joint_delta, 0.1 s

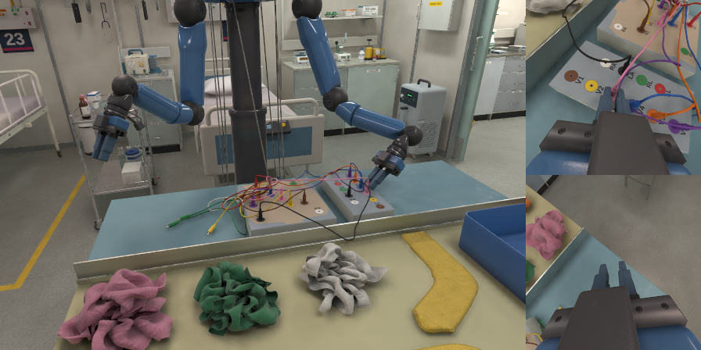R joints 42 3 122 0 -88 0, 432 -531 254, 45 -40 -80, -66 -75 0, 21. L joints 36 17 64 47 -99 -109, 494 320 76, 23 -73 -64, -95 -30 1, 10. Torso joints 837. Base. Camera 1483 -239 630, -89 17 -42, 20 98 -3

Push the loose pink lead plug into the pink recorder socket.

R499500500499500501500 L499500496498503499490 B500500500
